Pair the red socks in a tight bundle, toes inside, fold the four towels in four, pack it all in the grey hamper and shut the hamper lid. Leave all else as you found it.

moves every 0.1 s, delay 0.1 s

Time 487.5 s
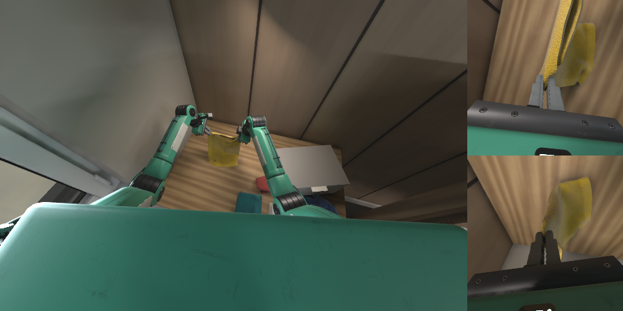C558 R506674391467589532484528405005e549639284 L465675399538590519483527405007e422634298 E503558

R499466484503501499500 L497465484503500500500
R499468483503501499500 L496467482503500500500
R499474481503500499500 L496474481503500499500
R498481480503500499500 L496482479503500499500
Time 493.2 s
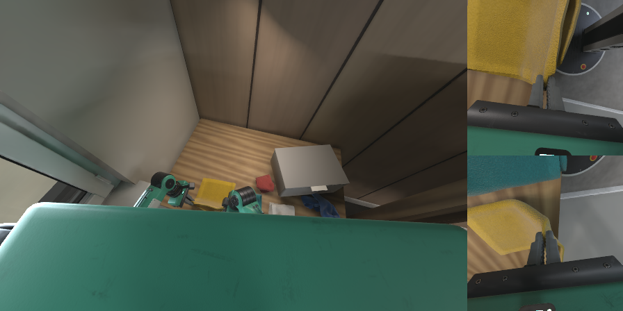C557 R489694299462592499482492402004e550649214 L448696305533593486482491402007e397642226 E503558

R506497522494500501500 L503497522495499502500
R507499521493500500500e497504532 L504498522494499502500
R507501522493500500500 L504500523493500502500
R507503524493500501500 L504502525493500502500
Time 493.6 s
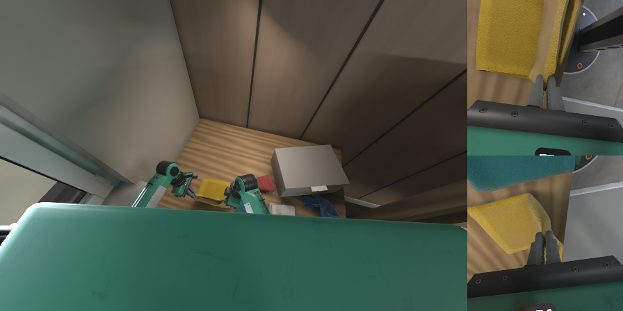C558 R491693308460591492482484403004e547651224 L450695314531593479482484403007e400645237 E503558

R507504524492500501500 L504504525493499502500
R507506523492499501500 L504505524493499502500
R507508522492499501500 L504507523492500502500
R507510521492500501500e507499536 L504509522492500502500
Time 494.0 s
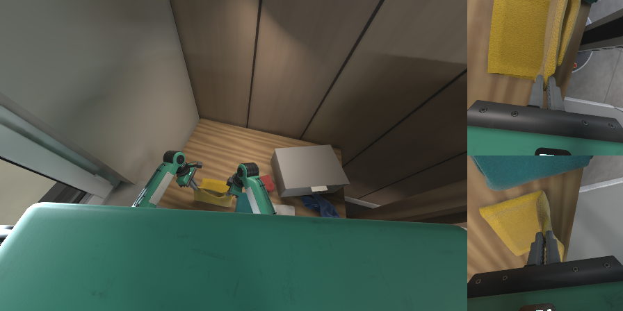C558 R492695318458589483483473405004e545651237 L451697324530590469482474405007e404646251 E503558

R507513520493500500500e514499538 L504512521493499503500
R508516520493500500500e511498536 L504515521493499503500
R507517518492500501500 L503516519493500502500
R506517516492500501500 L503516517493500502500
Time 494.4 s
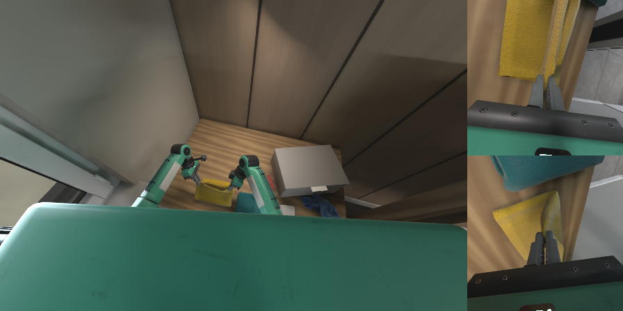C558 R494701327457586474483464408004e548650251 L453703333528587459483463409007e410646265 E503558

R505516514493500501500 L502516514494499503500
R505515511494500501500 L501515511494499503500
R505514508494500500500 L501514509494500502500
R504514507493500500500 L501513508494500502500
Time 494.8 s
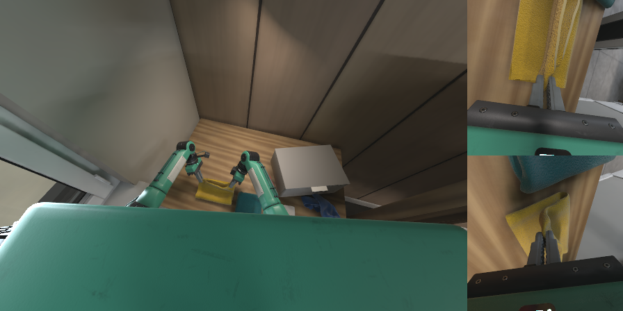C558 R495707332455582466484455412004e547648261 L454709338527583452484454413007e415644276 E503558

R504514507493499500500 L501512508495500502500
R504513506494499501500e505491526 L501512507495500502500
R504512505495500501500e508491525 L501512506495500502500
R505511505495500500500e507491525 L501511505495500502500
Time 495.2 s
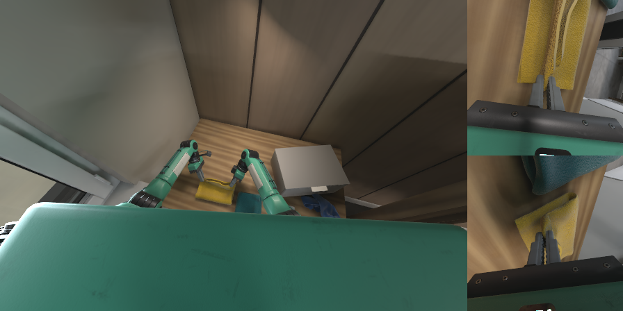C558 R496713336454579459485448416004e547645271 L454715341525579445484447417007e420641284 E503558

R505510504494500500500 L500509505495500502500
R504509503495500500500 L500508504495500502500
R503505501 L500505502
R503502499498499500500
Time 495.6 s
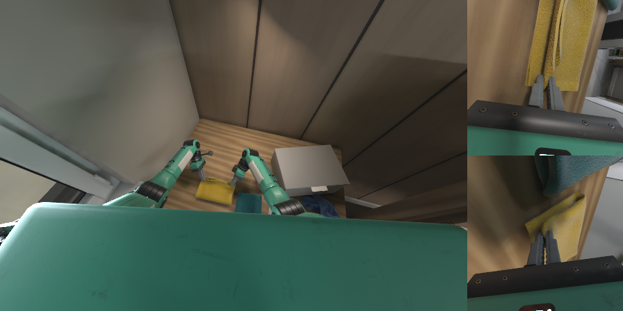C558 R496716338453575454485442420004e548642279 L455719343525576439485441421007e425638293 E503558

hold
hold
hold
R502499495500500499510 L498499496500500501505
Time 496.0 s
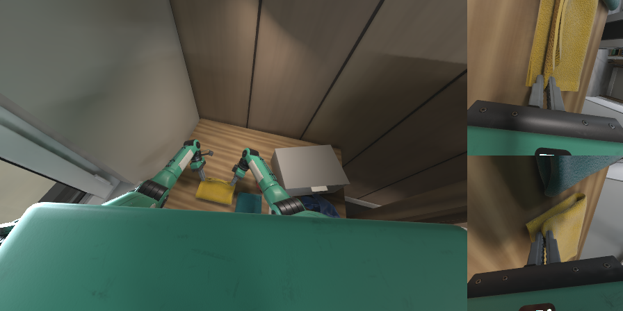C558 R496717338453575453486441420004e548641281 L455719343524576439485441421007e425637294 E503558

R502498493500500499517 L498498494500500501517
R502497492 L498497494
R500495496 L500495496
R503490501 L499490501
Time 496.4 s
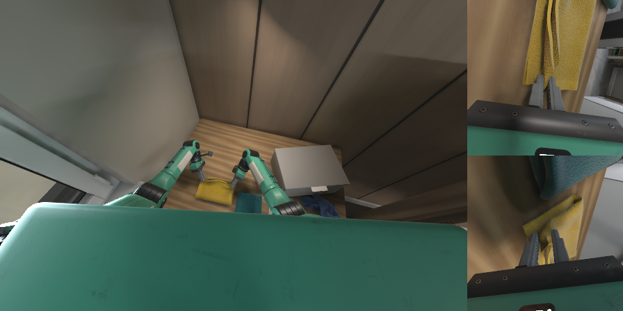C558 R496716336453575454485442420021e548643278 L454718342524576440485441420007e424638292 E503558

R506485505 L498485506
R509480507502498500500 L497480510501499501500
R511478507504497500500 L496478510503497502500
R511478506509495499500 L497477509506495503500
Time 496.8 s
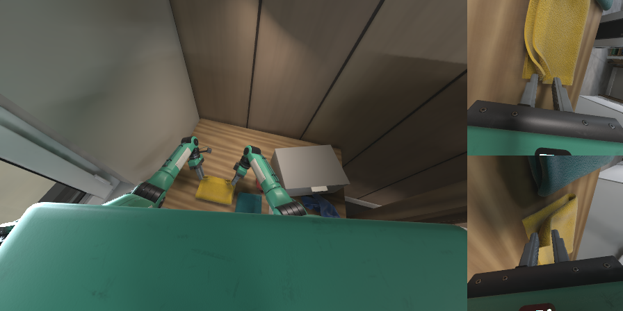C558 R499709339454576454487443419021e550643277 L453712345524577440487442420024e422638292 E503558

R510479504513492498500 L497479508508493504500
R511480502515491498500 L497480507510492504500
R512480501515491498503 L498481507510492504500
R513480499514490498500 L499481507509491504500
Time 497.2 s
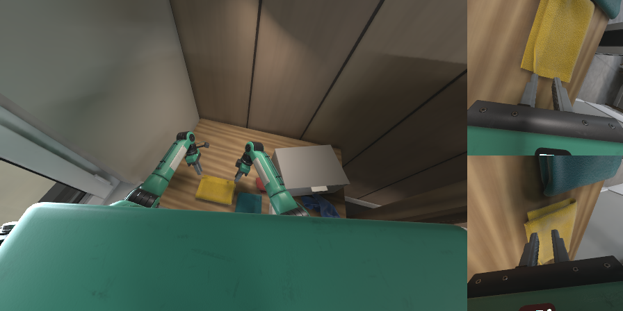C558 R503701341461585465494459409021e554646273 L451704349525585453498452412024e418640287 E503558

R514480498514489497503 L500481507509489504504e498505487
R516479497513489495500 L500481507508488503500e500506487
R517479495513489495503 L501481506508487503503
R520479494513489495500 L500482506508487503500
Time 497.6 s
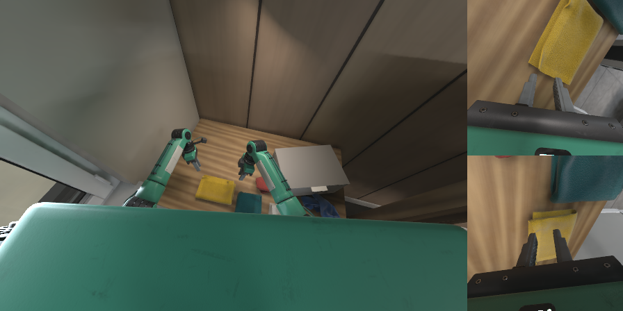C558 R509693340470593477507478403030e561648267 L451696353526591468514463408031e416642280 E503558

R521479493512489494503e527500493 L500482506508487503500
R522479492512489494500 L501483506507486502500
R524478492512489495503 L502483506507486502505
R526479490512489495500 L502483505507487503500
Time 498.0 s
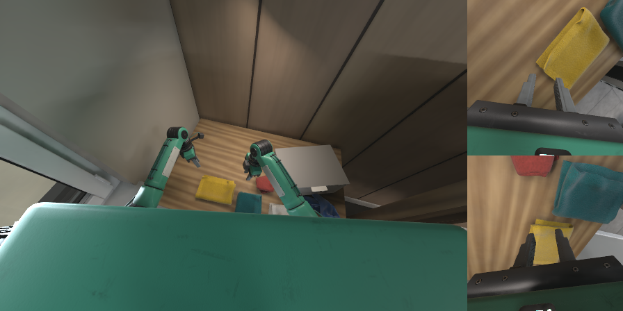C558 R518684338480598491522495402036e572649263 L451689356527595483534474410036e415644275 E503558

R525480489512490495500 L501484505508488503500
R516487492508493496500 L501490503505492502500
L500496500
hold
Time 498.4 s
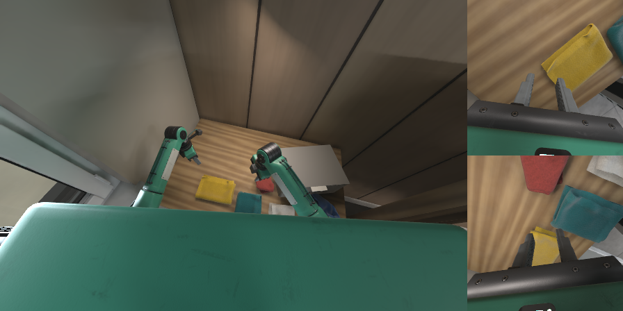C558 R526678335487599503534507406036e583648259 L451684358525597495547483414036e416646272 E503558

hold
R500499499
hold
L501498498
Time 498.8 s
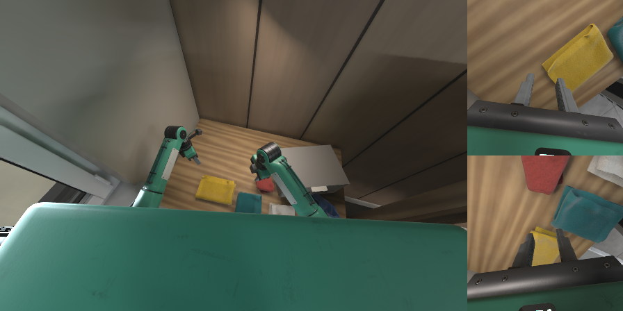C558 R526678335487599503534507406036e583648258 L451684358525597495547483414036e416646271 E503558

L502498498
hold
hold
hold
hold
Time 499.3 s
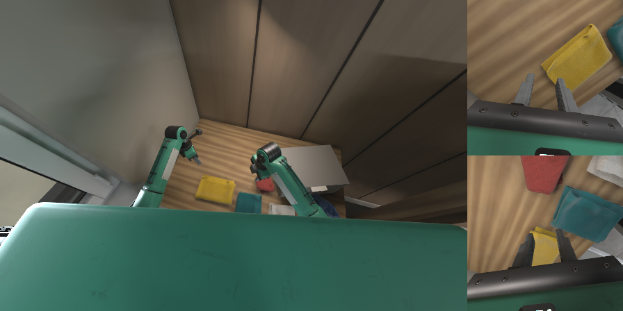C558 R526678335487599502533507406036e583648258 L451684358525597495547483414036e416646271 E503558

R500499499e493502498
Re480506491
Re468508486
R500499499e463508485
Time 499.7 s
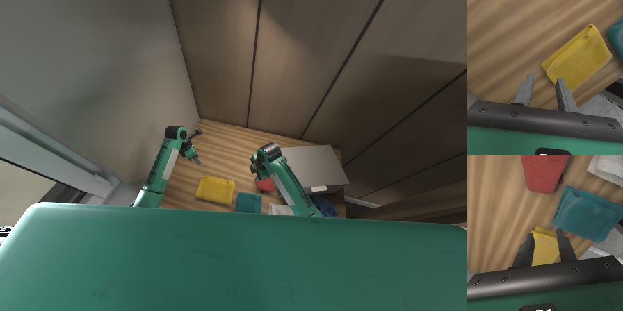C558 R526678335487599502533507406036e579649257 L451684358525597495547483413036e416646271 E503558

Re462506486
Re469503490
hold
hold
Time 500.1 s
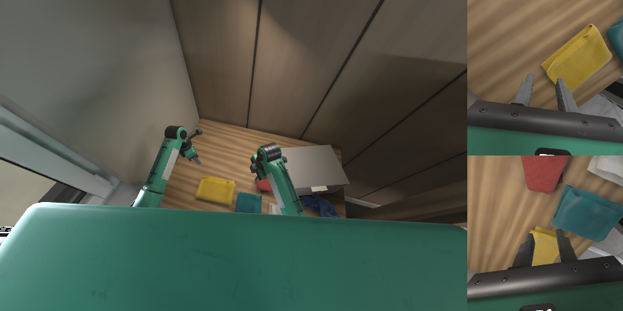C558 R526678335486599502533507406036e566652251 L451684358525597495547483413036e417646271 E503558

hold
hold
hold
R515495488502503505500
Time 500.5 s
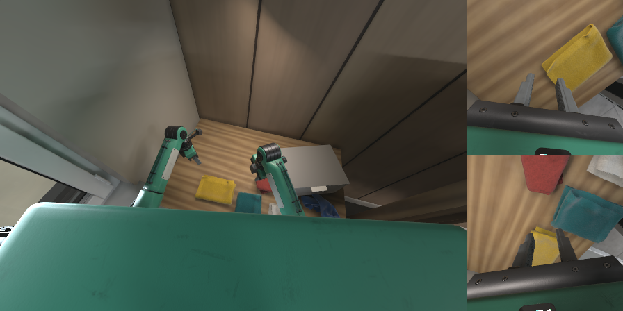C558 R526678335487599502533507406036e564652250 L451684358525597495547483413036e416646271 E503558

R530491477503506509500
R540490470504508511500
R541492471505508511503
R540496472505507511500
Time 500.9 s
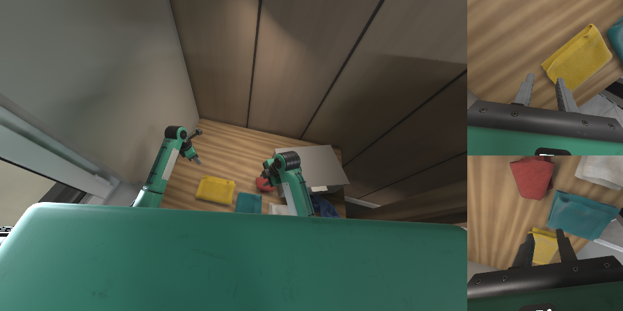C558 R538675326475597509524515404036e570652238 L451684358525597495547483413036e416646271 E503558

R539499473506507510500
R539501473508506509500
R540502473509506508500
R541502475509505507500
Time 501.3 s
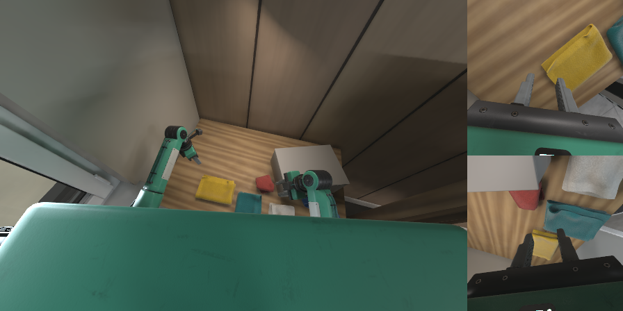C558 R554674316463591521512527404039e576650217 L451684358525597495547483413036e416646271 E503558

R541503477509505507500
R543507480508505503500
R544511482506506499500
R544515484505506496500
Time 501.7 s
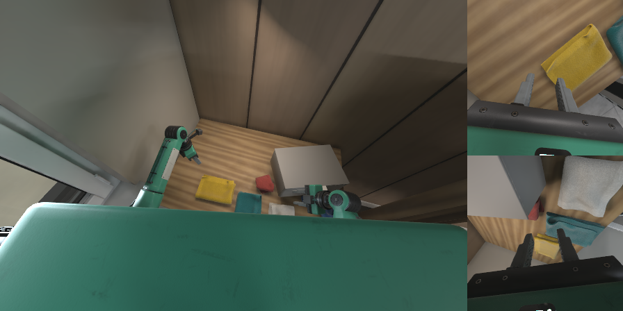C558 R572676307459584534503539408039e580643199 L451684358525597495547483413036e416646272 E503558

R542518485505506496500
R538520487504506494500
R534520490502507492500
R529520493499508490500
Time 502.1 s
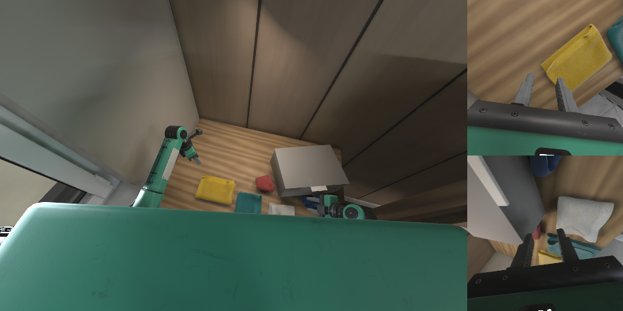C558 R589684302468585543498544410039e582638189 L451684358525597495547483413036e416646272 E503558

R525520494496509488500
R523521495495509486500
R521521497495509486500
R518522499495510486500
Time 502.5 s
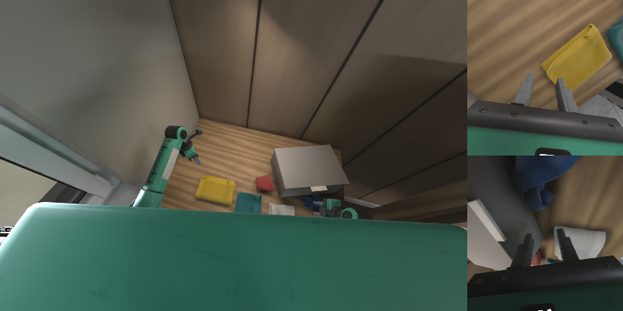C558 R600693300488590541494541409039e578639189 L451684358525597495547483413036e416646272 E503558

R514521501496509487500
R507514500498506492500
R502504499499502497500
hold
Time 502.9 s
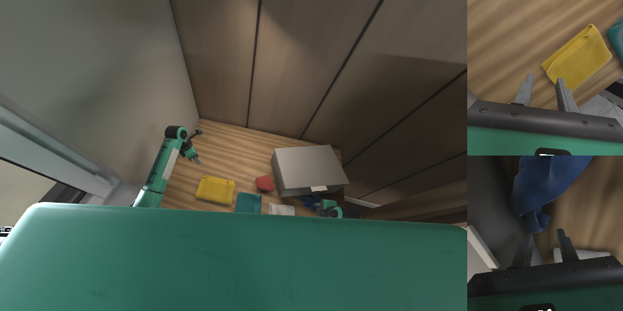C558 R605700301505593537490538408039e572642192 L451684358525597495547483413036e416646272 E503558

hold
hold
hold
R499500500
R499500501
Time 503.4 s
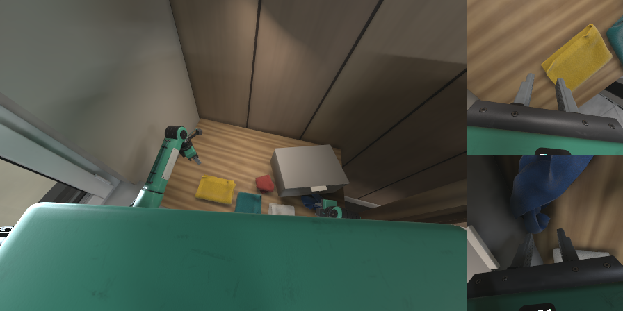C558 R604700301505593537490537408039e571642192 L451684358525597495547483413036e416646272 E503558

R499500500
hold
hold
hold
R499510500506500499497
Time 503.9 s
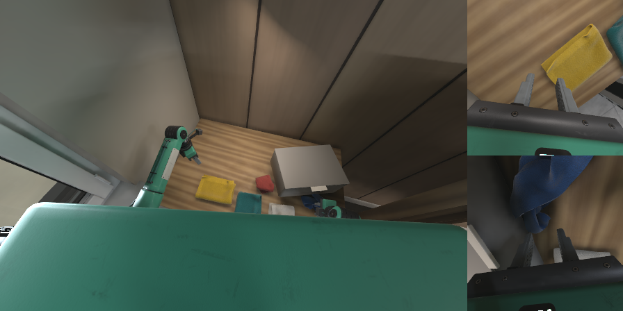C558 R604700301505593537490537408039e571642192 L451684358525597495547483413036e416646272 E503558

R499520500511500499493
R498524499513500499500
R499522499513500499500
R499520501511500499500
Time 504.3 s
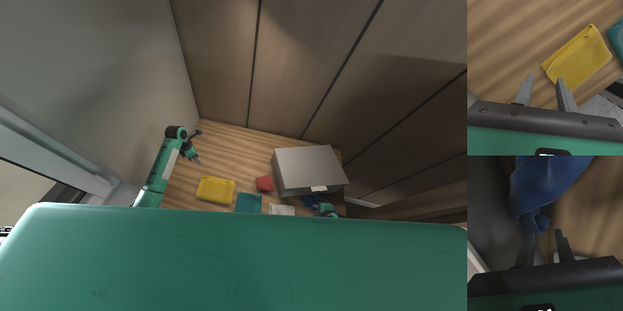C558 R604707301506588548490548413032e569640189 L451684358525597495547483413036e416646272 E503558

R500518503509500499497
R500516505506500500500
R501514507504500500500
R501511508503500499500
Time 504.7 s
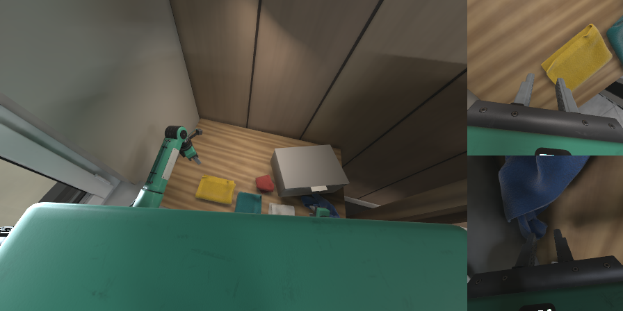C558 R604715303507581558491559420029e568640188 L451684358525597495547483413036e416646272 E503558

R501509508
R500506506501500500500
R500504505
R500502503
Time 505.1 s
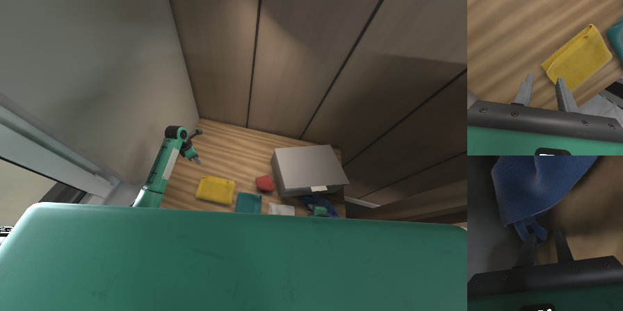C558 R604719306507579561491561421029e569642192 L451684358525597495547483413036e416646272 E503558

hold
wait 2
R500501500
R501503501500500500493
R501504503
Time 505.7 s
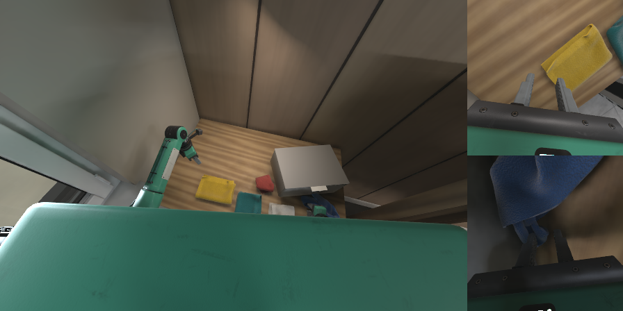C558 R604720307507579561491561421029e569642193 L451684358525597495547483413036e416646272 E503558

R501504504501500500492
R501504505
R501503503500500500492
R501504505
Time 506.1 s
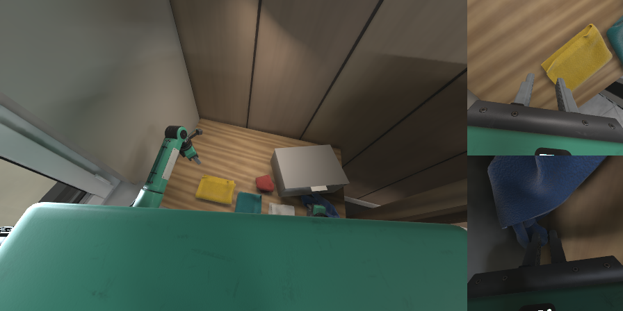C558 R605721308507579561491561422015e570643194 L451684358525597495547483413036e416646272 E503558

R501503504500500500495
R501503503
hold
R500504500
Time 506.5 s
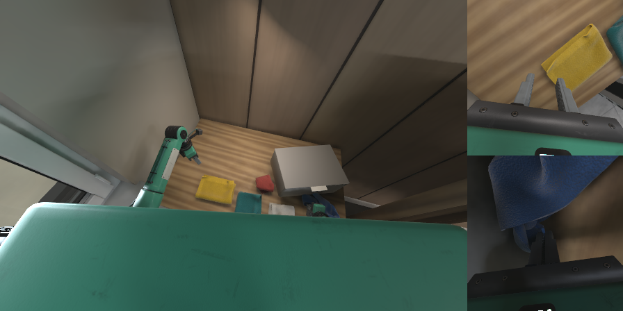C558 R605722310507579561491562422003e571643196 L451684358525597495547483413036e417646272 E503558

hold
hold
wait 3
R500499497
R500494494
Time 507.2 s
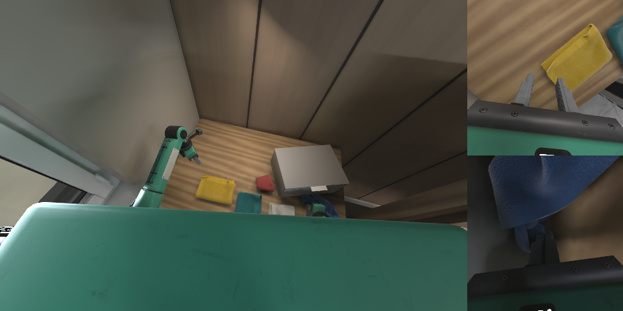C557 R605722311507579561491562422003e571643196 L451684358525597495547483413036e417646272 E503558

R499490492
R498486491
R498482489 L499499498
R497480489499500500500
